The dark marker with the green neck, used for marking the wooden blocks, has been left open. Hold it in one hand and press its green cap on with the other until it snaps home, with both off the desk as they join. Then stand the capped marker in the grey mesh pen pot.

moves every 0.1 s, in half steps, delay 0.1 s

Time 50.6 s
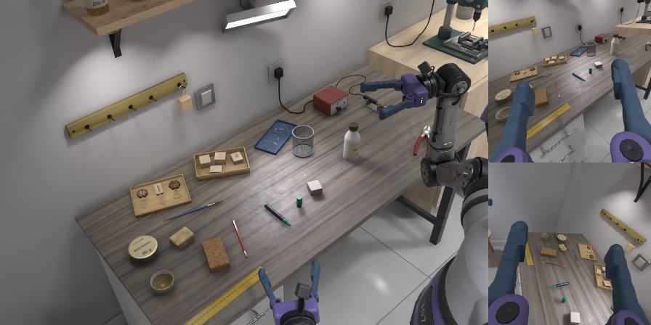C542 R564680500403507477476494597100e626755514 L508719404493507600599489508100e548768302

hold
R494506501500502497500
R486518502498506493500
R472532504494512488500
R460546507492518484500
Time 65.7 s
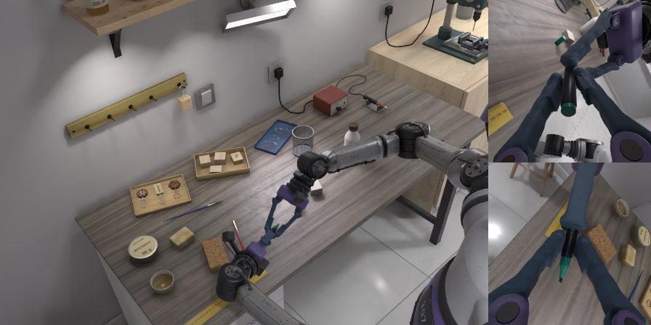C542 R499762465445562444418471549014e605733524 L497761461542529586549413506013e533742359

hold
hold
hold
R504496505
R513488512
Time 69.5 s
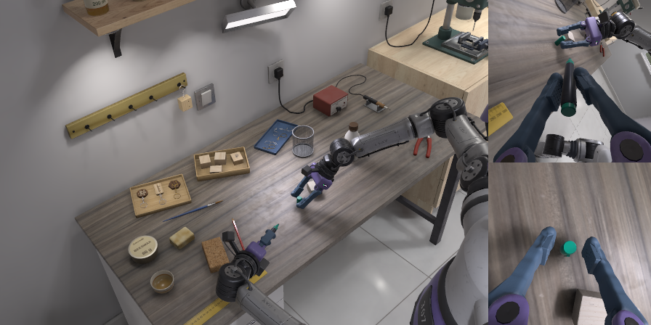C542 R521788519437576483473500596036e631719530 L497761461542529586549413506013e533742359

hold
hold
hold
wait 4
Le494494495
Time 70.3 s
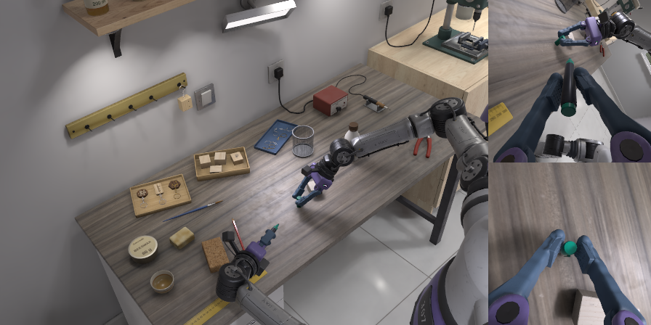C542 R521788519437576483473500596015e631719530 L497761461542529586549413506013e533742359

R500494500
R502480501 L497498498503498500500e491500488
R503460500 L498498499504496498500e495508486
R502434497496502499500 L497496498506494495500e501514486
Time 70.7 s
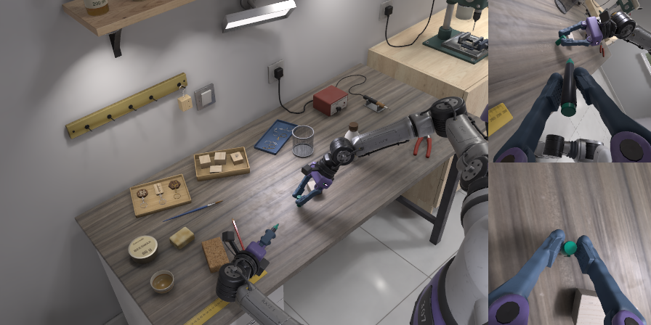C542 R521783519437576483473500596015e632716531 L497761461541528587548412505013e531742357

R497420490488504499500 L497494498509492494500
R486434479476504495500 L495494496512490494500
R473454470468506493500 L494492495513488492500
R469468464465508494500 L492492494514488491500
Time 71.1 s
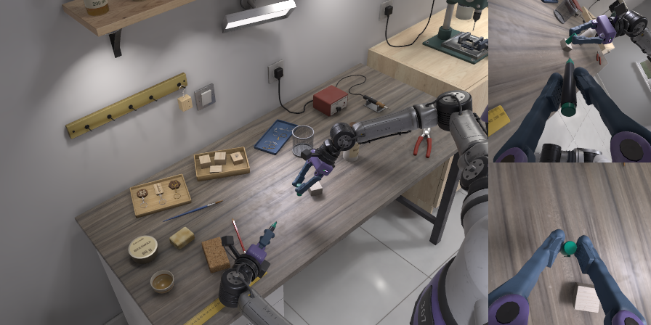C542 R518769515439575473477516596015e631715531 L496759460535518592543410501013e533747353

R469472464465510494500 L492490494516488492500
R469474464465510494500e471516498 L495490494516486492500
R468476466466508495500 L495490494517486490500
R468474466466508495500 L494492495517486490500
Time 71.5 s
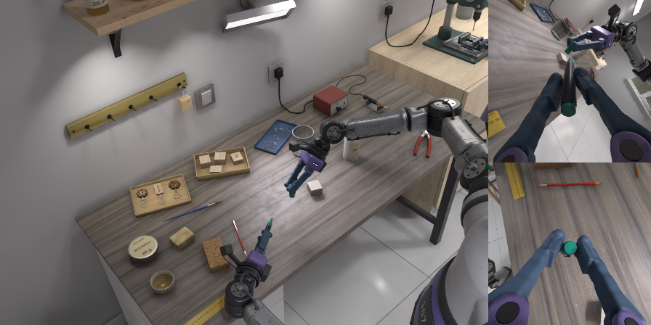C542 R511763507440568458486542589015e624719530 L494757459526505596538408494013e537755349

R471474466465510494500 L492492494516486492500
R470476467465510494500 L492490494514486491500
R469476464465508494500 L492490494514486491500
R468474466465508494500 L494492495516486492500
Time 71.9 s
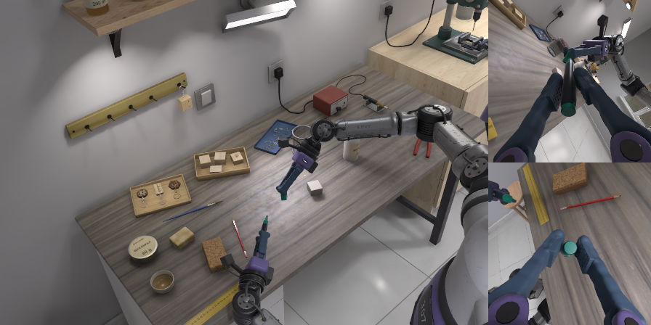C542 R504757499441558445494566575015e617724529 L493755458516492598532406487013e542761348

R468472466466510495500 L495490494516488492500
R469472464466510495500 L495490494513488492500
R468474466465508494500 L494492495513488492500
R468474466465508494500 L495496496512490494500e512512497
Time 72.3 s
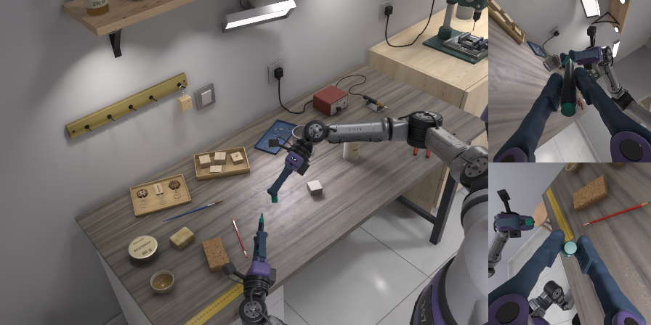C542 R498752492439547436502581558015e611728527 L491753456507482598529406481013e547765348

R470474467466508495500 L495496496508492496500
R473476470468508496500 L498496496505496496500
R475480476471508496500 L500496500504498498500e500502497
R483486482481506496500 Le496500495
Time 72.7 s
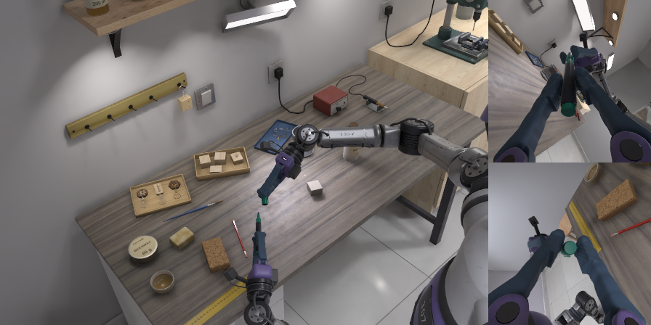C542 R491746485437531429510594533015e606732524 L491752456501476597527407476013e548767347

R490490487490504497500
hold
R498500499497500500500
hold
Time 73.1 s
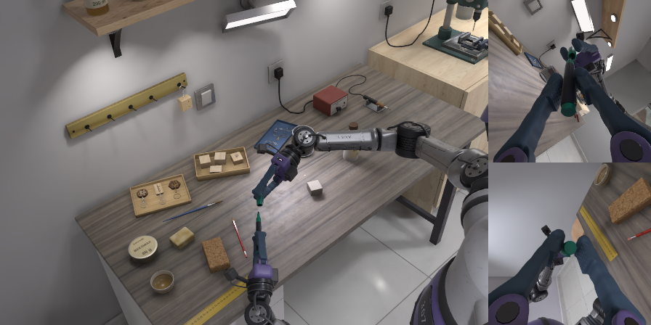C542 R490744483436528429511595528015e605733524 L491752456501476597527407476013e548767346

hold
R498504493
R496510482497502500500
R494512471
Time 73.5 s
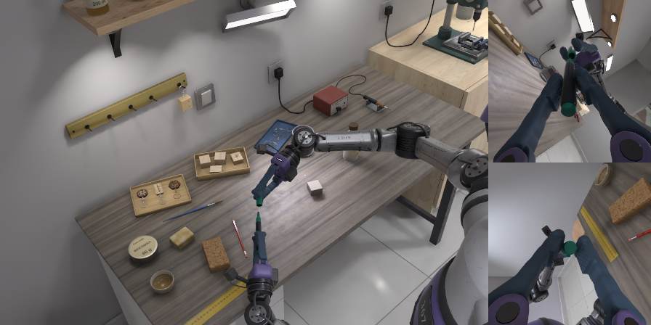C542 R489745482436528429511596527015e605734523 L491752456501476597527407476013e548767346

R498510466
R500508470
R498506479
R498504489
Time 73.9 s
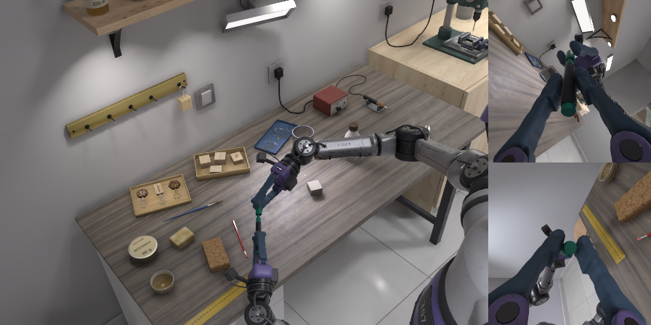C542 R489747475435527429511596526015e604735523 L491752456501476597527407476013e548767346

R499500494
R500500497
R500498497
R501500498
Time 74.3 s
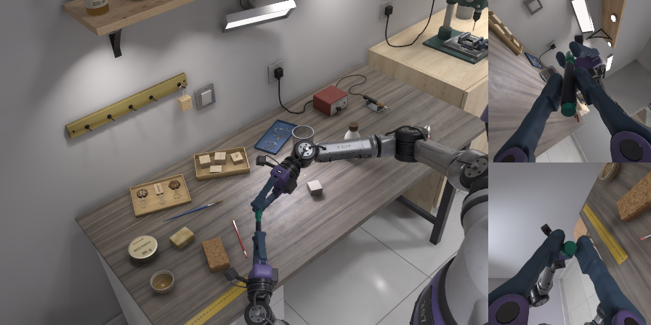C542 R489747474435527429511596526015e604735523 L491752456501476597527407476013e548767346

R503502500
hold
R498502499
hold
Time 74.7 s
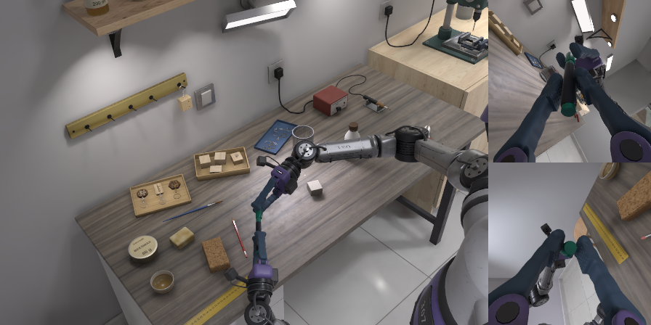C542 R489748474435527429511596526015e604735523 L491752456501476597527407476013e548767346

R497500498
R500498497
hold
R501500498
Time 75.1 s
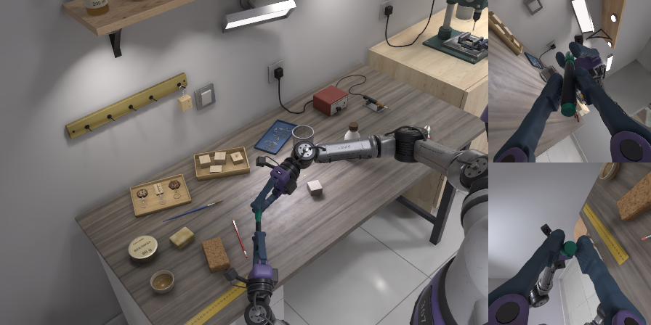C542 R489748473435527429511596526015e604735523 L491752456501476597527407476013e548767346

R504502498
R501502496
R499502492
hold
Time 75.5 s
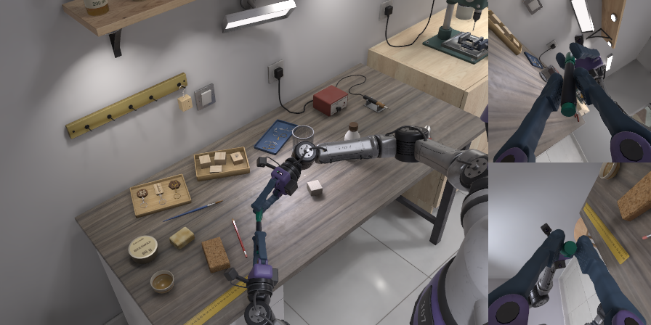C542 R489748472435527429511596526015e604736522 L491752456501476597527407476013e548767346

hold
hold
R499504492
R498506483
R498508479
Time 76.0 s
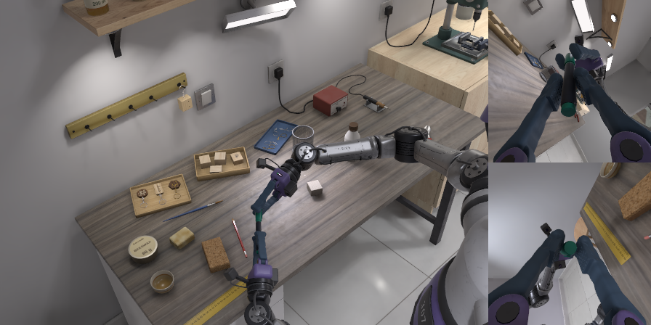C542 R489749471435527429511596526015e604736522 L491752456501476597527407476013e548767346

R500508477
hold
R502506484
hold
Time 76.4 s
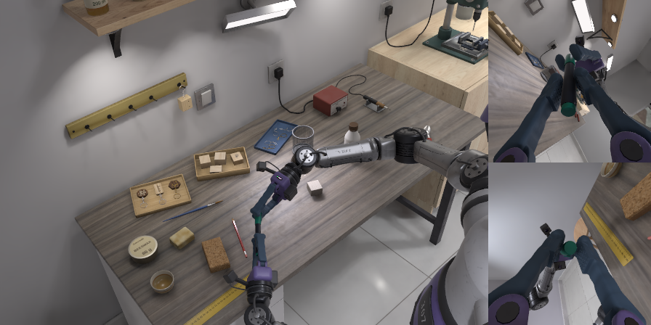C542 R488749470434527429511596526015e603736522 L490753455501476597527407476013e548767345

hold
R500502493 L501496506
R498502499500500500500 L502500501500500500535
L500500500
R500500500
hold
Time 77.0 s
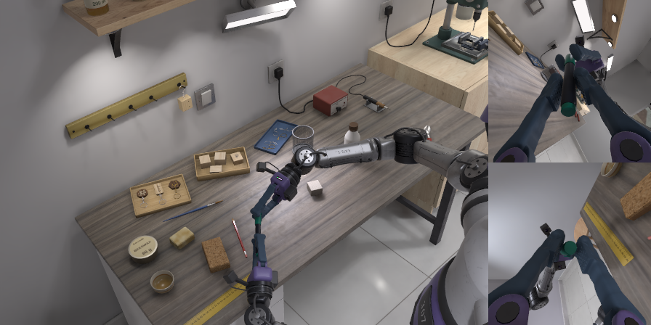C542 R488749469435527429511596526015e603736522 L490753455501476597527407476042e548767345

hold
hold
R499500504 L500500497
R499496514 L499504484
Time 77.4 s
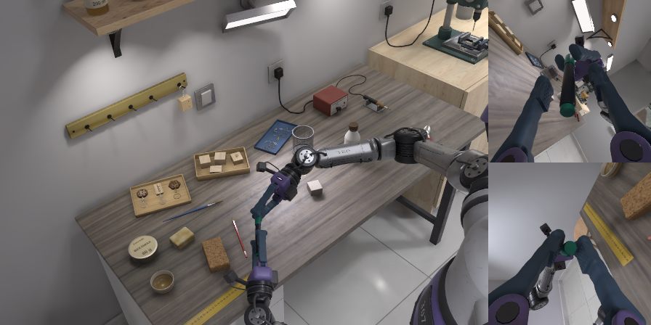C542 R488749470434527429511596526015e603736522 L490753454501476597527407476048e548767345

R500492530 L500510470
R503488547 L500514453
R505486561503500500500 L499514442
R514486575512502497500 L500514450
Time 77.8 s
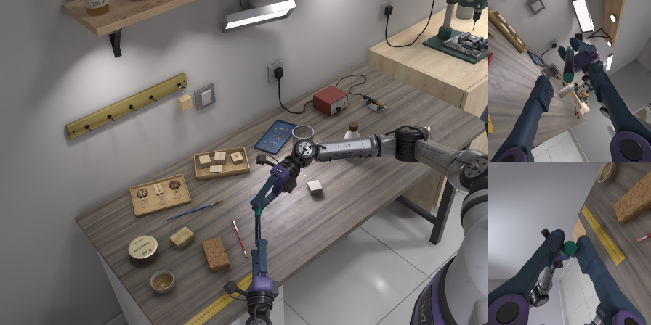C542 R489747479435528430511596527015e605735523 L490756445500476597527407477048e549771337

R523486590521504496500 L500510467
R531488596528506496500 L499504484
R535492596531508496500
R537494595532508494500 L500500500
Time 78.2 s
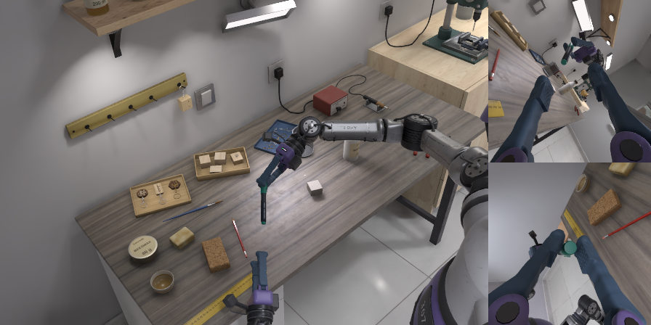C542 R495744500433543440516588545015e612726528 L490757440501476597527407477048e550772334

R537492595535506494500
R537492598535506494500
R537492598533508492500
R538494596533508492500
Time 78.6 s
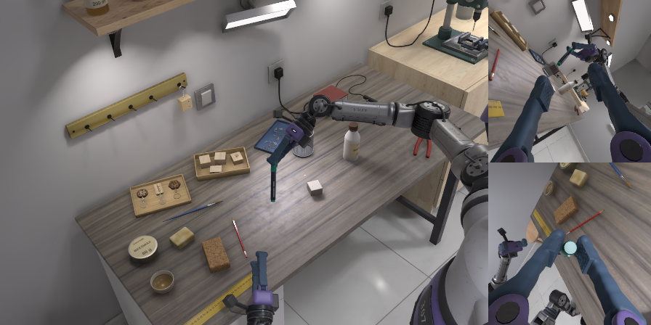C542 R503743522432559457522573565015e619718530 L490757440501476597527407476048e550772334

R538492596535508494500
R537492598534508495500
R537490598534508495500
R538492596535508494500
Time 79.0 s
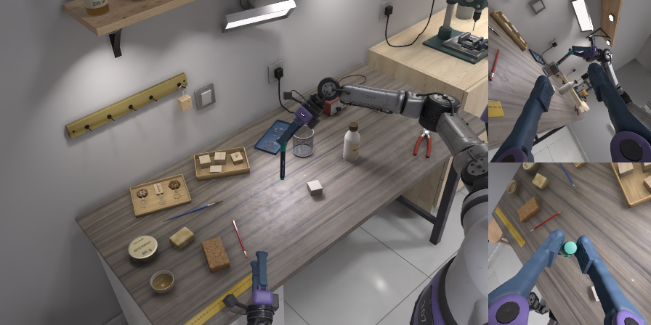C542 R511741544433571478529553580015e624713531 L490757440501476597527407476048e550772334

R538490596535506494500
R537490598535508494500
R537490598533508492500
R538490596532508494500
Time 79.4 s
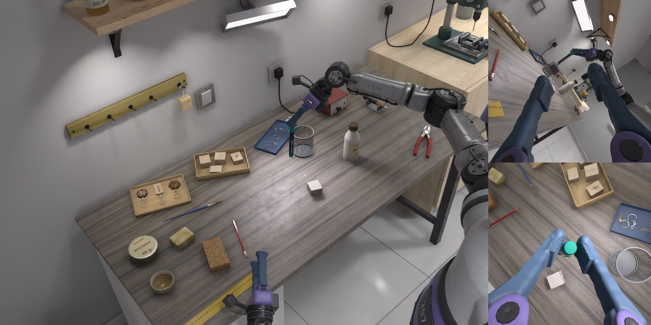C542 R520739565436577501536529589015e626711531 L490757440501476597527407476048e550772334

R537490595534508495500
R534490588532506494500
R531492578528506496500
R523494557521506498500
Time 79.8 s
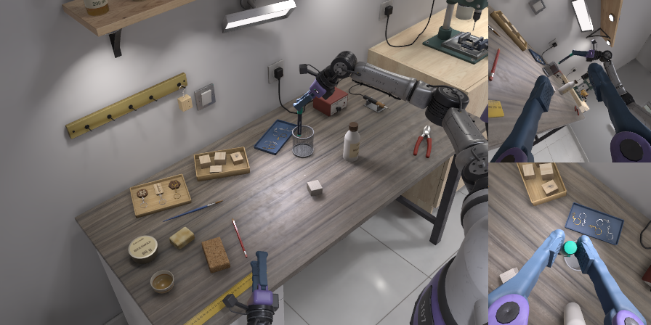C542 R528737587439576524541504591015e628709532 L490757440501476597527407476048e550772334

R514496535514504498500
R507498518
hold
hold
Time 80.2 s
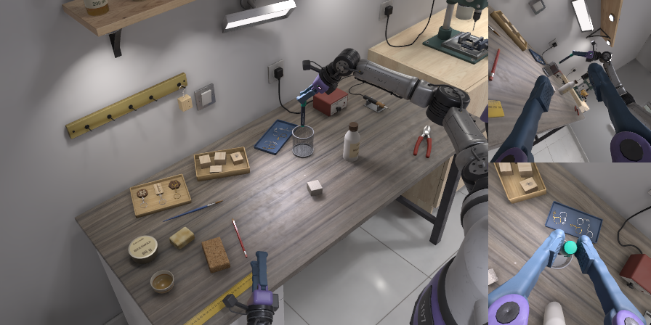C542 R529736590440575528542500591015e628709531 L490757440501476597527407476048e550772334

hold
hold
R500514500
R498534499
R500556497
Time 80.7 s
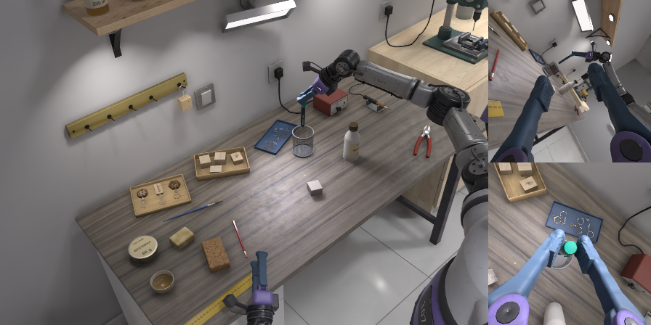C542 R529741590440575527542500591015e628710531 L490757440501476597527407476048e550772334

R500574497
R501582498
R501582498
R501566498
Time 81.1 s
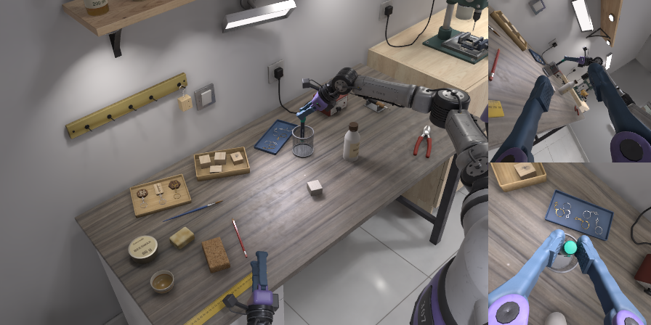C542 R529759589440575527542500591015e629712531 L490757440501476597527407476048e550772334

R500548497
R500532497
R500520497500498500500
hold
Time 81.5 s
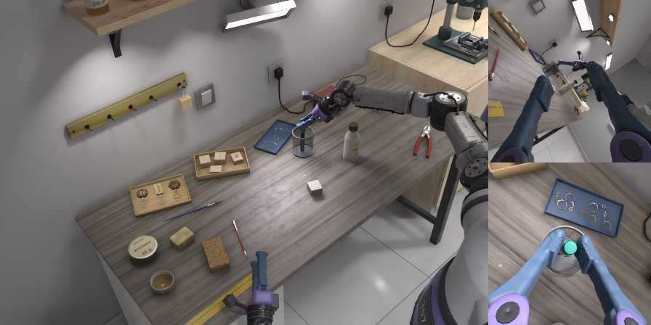C542 R529764589440575528542500591015e629714531 L490757440501476597527407476048e550772334

R500508500
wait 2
R499502502500500500500
hold
R500502500
hold
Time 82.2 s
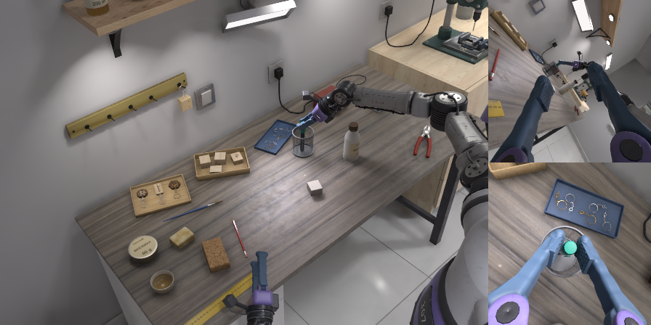C542 R529764589440575527542500591015e629714531 L490757440501476597527407476048e550772334

R500500500
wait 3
R500500500500500500540
R500500500500500500540
R500500500500500500540
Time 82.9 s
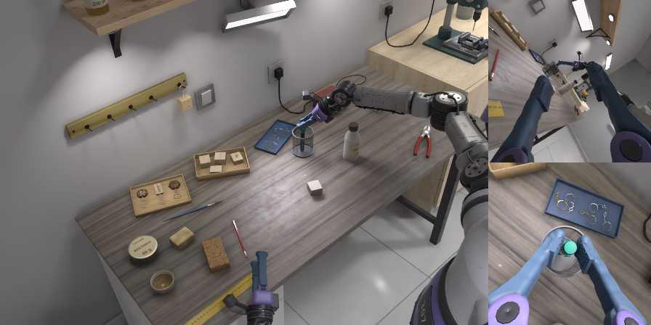C542 R529764589440575527542500591016e629714531 L490757440501476597527407476048e550772334

R500500500500500500540
hold
hold
hold
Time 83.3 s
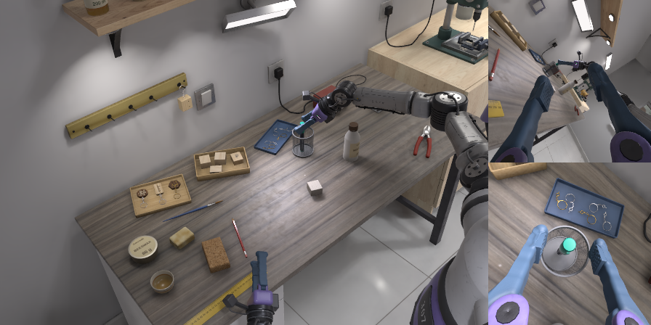C542 R529764589440575527542500591056e629714531 L490757440501476597527407476048e550772334

R504494498
R509486494
R520466490500500497500
R530444487
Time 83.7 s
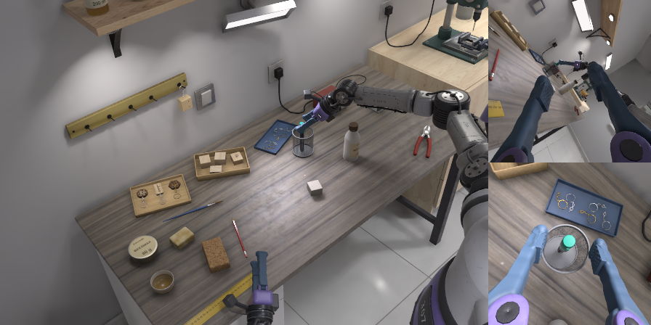C542 R531760588440575527542500591056e632711531 L490757440501476597527407476048e550772334

R532430484500500500500
R532430484
R527444488
R519462492
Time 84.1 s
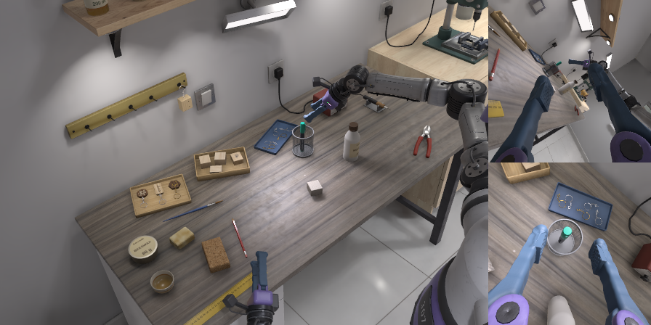C542 R539745584440575528542500591056e641703530 L490757440501476597527407476048e550772334

R508478496
R503492500
hold
hold
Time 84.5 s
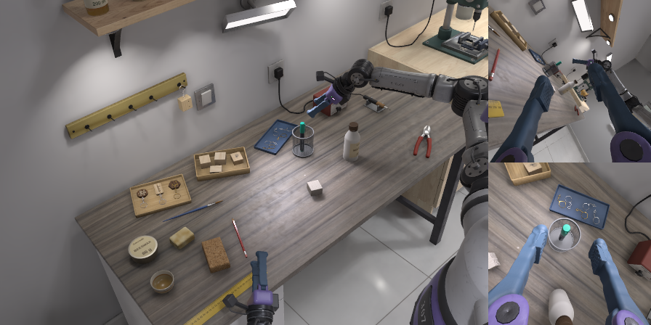C542 R539743584440575527542500591056e642701530 L490757440501476597527407476048e550772334

hold
hold
hold
hold
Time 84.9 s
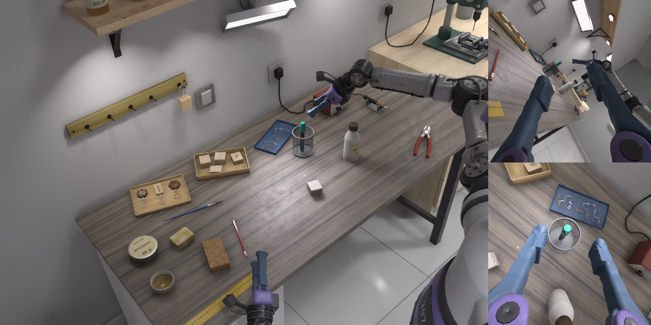C542 R539743584440575527542500591056e642701530 L490757440501476597527407476048e550772334

hold
hold
hold
hold
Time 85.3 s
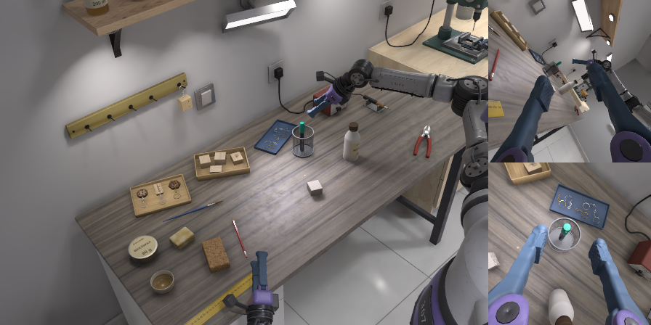C542 R539743584440575527542500591056e642701530 L490757440501476597527407476048e550772334

hold
hold
hold
hold
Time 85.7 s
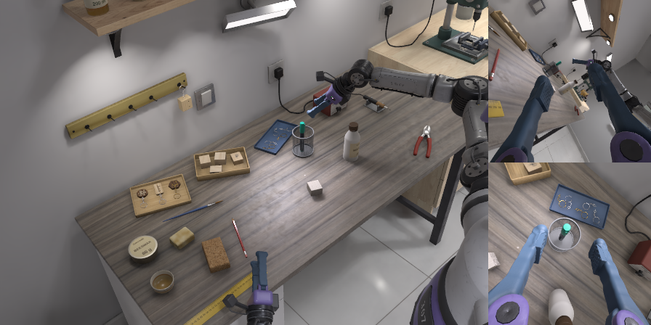C542 R539743584440575527542500591056e642701530 L490757440501476597527407476048e550772334

hold
hold
hold
hold
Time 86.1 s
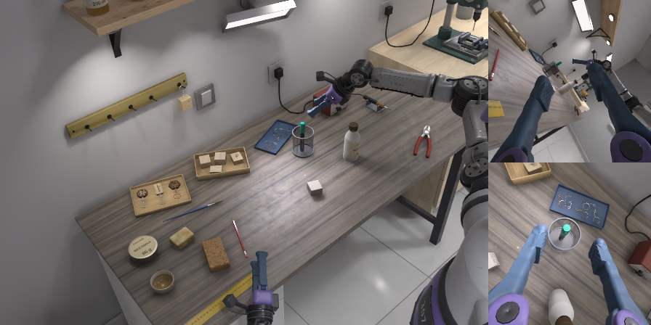C542 R539743584440575527542500591056e642701530 L490757440501476597527407476048e550772334

hold
hold
hold
hold
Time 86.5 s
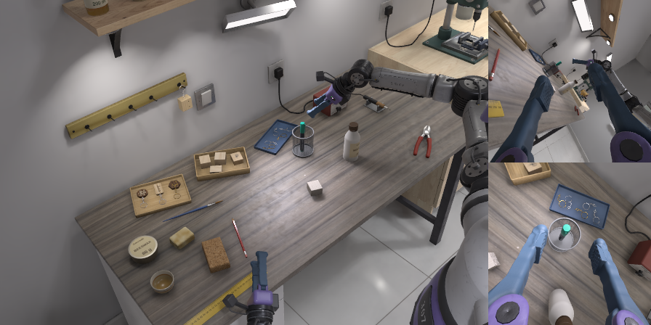C542 R539743584440575527542500591056e642701530 L490757440501476597527407476048e550772334

done
